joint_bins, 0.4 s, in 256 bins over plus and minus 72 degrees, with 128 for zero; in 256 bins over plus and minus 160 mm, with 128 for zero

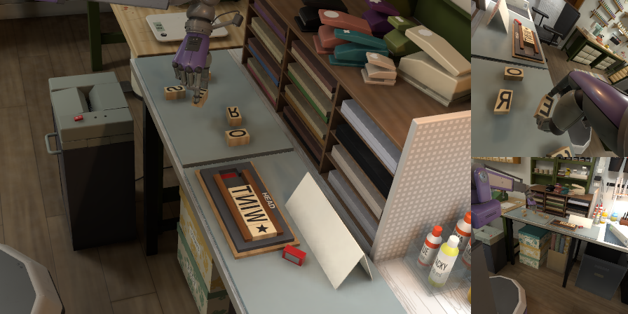R joints 1 76 214 -31 -99 138, 669 -125 831, 7 -11 -99, -71 -70 2, 24, tips 15 15 122, 15 76 123, 7 33 77, -8 29 70, -17 31 61. Torso joints 698. Base. Camera 75 -1214 1613, 43 66 -61, 87 -49 8

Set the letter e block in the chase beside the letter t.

132 126 100 117 147 101 25 128 128 128 128 128 128 128 128 128 128 128 128 128 128 128 128 128 128 128
